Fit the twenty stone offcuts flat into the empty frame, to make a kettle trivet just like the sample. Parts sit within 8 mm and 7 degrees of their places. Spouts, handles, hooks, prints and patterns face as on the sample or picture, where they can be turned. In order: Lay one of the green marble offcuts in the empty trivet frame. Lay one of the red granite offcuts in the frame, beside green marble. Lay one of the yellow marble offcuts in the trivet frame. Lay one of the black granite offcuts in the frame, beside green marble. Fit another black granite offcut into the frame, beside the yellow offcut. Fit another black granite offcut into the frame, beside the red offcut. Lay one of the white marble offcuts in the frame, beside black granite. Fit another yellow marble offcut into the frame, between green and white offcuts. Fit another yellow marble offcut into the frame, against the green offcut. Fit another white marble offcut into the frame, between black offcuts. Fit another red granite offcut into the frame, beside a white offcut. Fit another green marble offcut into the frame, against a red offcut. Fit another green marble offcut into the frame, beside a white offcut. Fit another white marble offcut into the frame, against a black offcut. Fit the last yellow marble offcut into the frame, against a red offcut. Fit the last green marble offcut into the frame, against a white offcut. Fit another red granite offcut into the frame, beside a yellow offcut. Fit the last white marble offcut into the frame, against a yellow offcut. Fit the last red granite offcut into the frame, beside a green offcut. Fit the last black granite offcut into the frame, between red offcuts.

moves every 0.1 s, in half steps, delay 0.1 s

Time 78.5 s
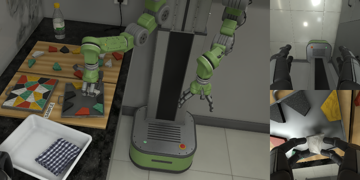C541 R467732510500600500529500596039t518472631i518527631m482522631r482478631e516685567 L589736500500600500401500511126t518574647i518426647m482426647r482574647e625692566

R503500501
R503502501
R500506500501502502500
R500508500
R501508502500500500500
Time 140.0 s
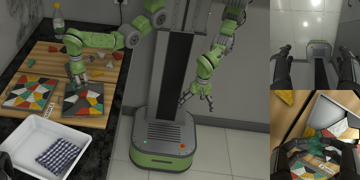C541 R449729515500600501567501426027t519476630i518519630m482527630r482473630e506685562 L589736500500600500401500511126t518574647i518426647m482426647r482574647e625692566

R515496425498426501500
R518498442497440499500
R519498457497454499500
R517504472498470501500
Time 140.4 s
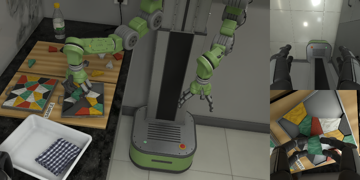C541 R451729502500600501592500460027t519476630i518519630m482527630r482473630e504683556 L589736500500600500401500511126t518574647i518426647m482426647r482574647e625692566

R513510486498480501500
R508510493498490501500
R505508497498496501500
R502506499
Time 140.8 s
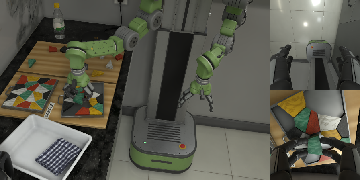C541 R453731499500600500596500473027t519476630i518519630m482527630r482473630e504683555 L589736500500600500401500511126t518574647i518426647m482426647r482574647e625692566

hold
R501498502500500500500
hold
R504498503
hold
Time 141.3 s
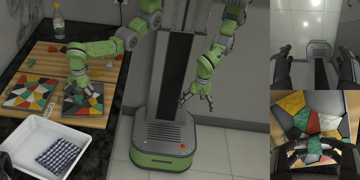C541 R453732499500600500596500473027t519476630i518519630m482527630r482473630e504684555 L589736500500600500401500511126t518574647i518426647m482426647r482574647e625692566

Re502454503
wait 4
R501496502
hold
hold
hold
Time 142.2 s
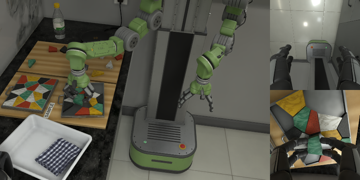C541 R453732499500600500596500473027t519476630i518519630m482527630r482473630e504684555 L589736500500600500401500511126t518574647i518426647m482426647r482574647e625692566

R504500503500504500500
R505502504500508500500
R505504504500506500500
R504506503
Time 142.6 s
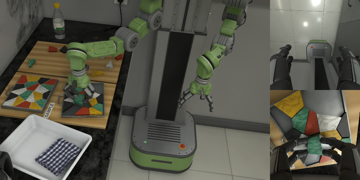C541 R454732499500600500595500470027t519476630i518519630m482527630r482473630e505684555 L589736500500600500401500511126t518574647i518426647m482426647r482574647e625692566

R503510501
R503510501
R501508502
R501506502t500502499i500497499m500496498r500504499
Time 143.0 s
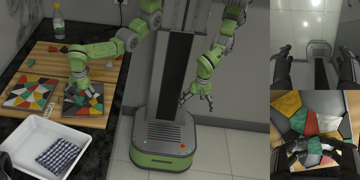C541 R454735499500600500595500469027t519476630i518519630m482527630r482473630e505685555 L589736500500600500401500511126t518574647i518426647m482426647r482574647e625692566

Rt500501500i500499500m500499500r500501500
Rt500499500i500501500m500501500r500499500
Rt500498500i500502500m500502500
Rt500497500i500503500m500503500r500497500
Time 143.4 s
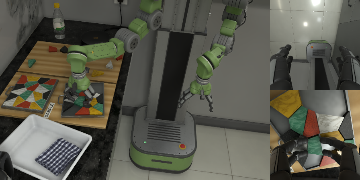C541 R454735499500600500595500469027t519476630i518519630m482527630r482473631e505686555 L589736500500600500401500511126t518574647i518426647m482426647r482574647e625692566

Rt500496500i500509500m500503500r500497500
Rm500501500r500499500
Rt500497500
hold
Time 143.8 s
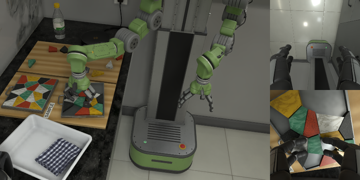C541 R454735499500600500595500469039t519472630i518527630m482530630r482470631e505686555 L589736500500600500401500511126t518574647i518426647m482426647r482574647e625692566

hold
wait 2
R502494503
R502488503
R502480512500498500500
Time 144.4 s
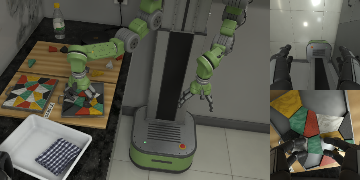C541 R454735499500600500595500469042t519471630i518529630m482530630r482471631e505686555 L589736500500600500401500511126t518574647i518426647m482426647r482574647e625692566

R505478525500494500500t500504500i500497500m500497500r500503500
R506480547500490500500t500503500i500498500m500498500r500502500
R508482567500484500500t500505499i500495498m500495498r500505498
R509488589500478500500t500502500i500498500m500497500r500503500
